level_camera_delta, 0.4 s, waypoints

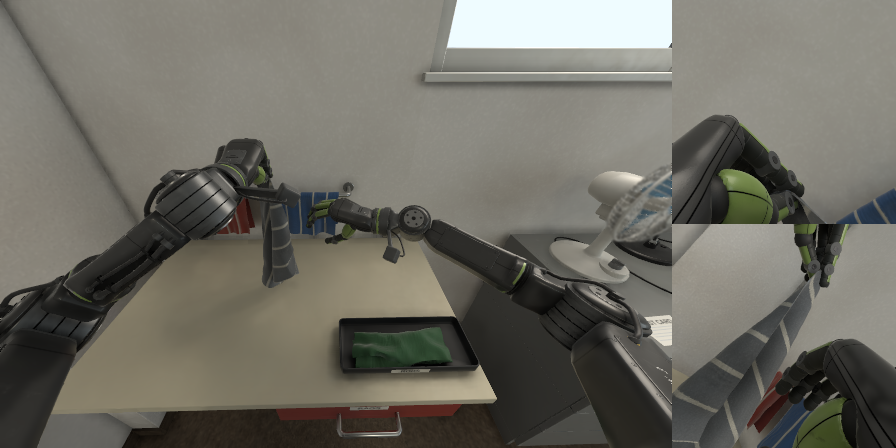R -39 334 451, -66 70 27, -68 -71 18, 47, tips 15 16 124, 21 78 126, 4 78 125, -13 78 121, -27 80 109. L -149 183 447, 0 66 75, 0 75 -66, 0, tips 13 -43 124, 22 -49 125, 2 -48 125, -13 -47 122, -28 -49 109. Base. Head 0 34. Camera 1379, 0 57 82, 100 0 0

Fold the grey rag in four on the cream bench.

R512494498498504501501t500500500i500501500m500500500r500500501l500500500 L499500500499500499500t505472486i497517493m502508496r500499500l500499500 B500500500
